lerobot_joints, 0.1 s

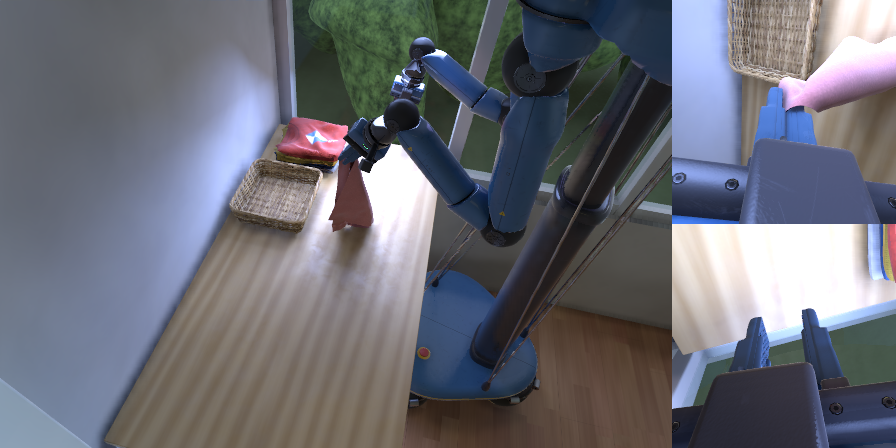R joints 6 -3 115 9 -105 -106, 439 -217 177, 14 14 -98, 96 22 17, 31. L joints -4 -14 143 3 -92 -80, 430 180 304, 59 -9 -80, -80 -11 -58, 5. Torso joints 788. Base. Camera 62 968 1036, 29 -59 -75, -88 -47 3
{"right_j1.pos": 5.8, "right_j2.pos": -2.6, "right_j3.pos": 115.1, "right_j4.pos": 9.3, "right_j5.pos": -104.9, "right_j6.pos": -106.1, "right_grip.pos": 33, "left_j1.pos": -3.9, "left_j2.pos": -14.1, "left_j3.pos": 143.0, "left_j4.pos": 3.1, "left_j5.pos": -92.1, "left_j6.pos": -80.3, "left_grip.pos": 5, "t1.pos": 788.3, "forward.pos": 0.0, "left.pos": 0.0, "turn_left.pos": 0.0}

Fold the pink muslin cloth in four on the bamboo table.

{"right_j1.pos": 5.8, "right_j2.pos": -2.5, "right_j3.pos": 115.1, "right_j4.pos": 9.3, "right_j5.pos": -104.9, "right_j6.pos": -106.1, "right_grip.pos": 33, "left_j1.pos": -3.9, "left_j2.pos": -14.1, "left_j3.pos": 143.0, "left_j4.pos": 3.1, "left_j5.pos": -92.1, "left_j6.pos": -80.3, "left_grip.pos": 0, "t1.pos": 788.3, "forward.pos": 0.0, "left.pos": -0.1, "turn_left.pos": 0.0}
